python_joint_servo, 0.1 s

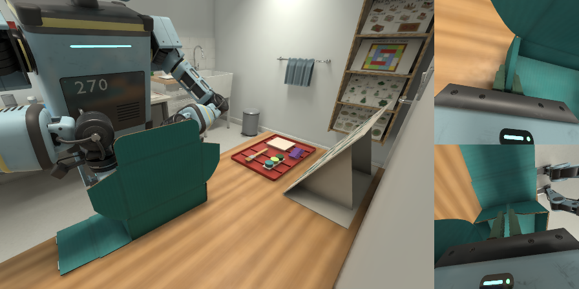R joints 83 37 -88 112 68 -86 170, 401 -139 69, 1 0 -100, -100 7 -1, 11. L joints 53 30 -71 115 11 -83 69, 447 85 29, 58 -8 -81, -10 -100 2, 9. Torso joints 479. Base. Camera 854 -231 442, -63 63 -45, 71 71 1
right.servo_j([1.456, 0.646, -1.536, 1.957, 1.185, -1.495, 2.961])
right.gripper.move(0.011)
left.servo_j([0.923, 0.516, -1.246, 2.001, 0.193, -1.440, 1.208])
left.gripper.move(0.009)
torso.move(0.479)
base.move(0.000, 0.000, 0.000)

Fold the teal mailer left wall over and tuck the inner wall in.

right.servo_j([1.437, 0.644, -1.550, 1.938, 1.178, -1.480, 2.952])
right.gripper.move(0.014)
left.servo_j([0.903, 0.560, -1.207, 2.023, 0.229, -1.353, 1.222])
left.gripper.move(0.000)
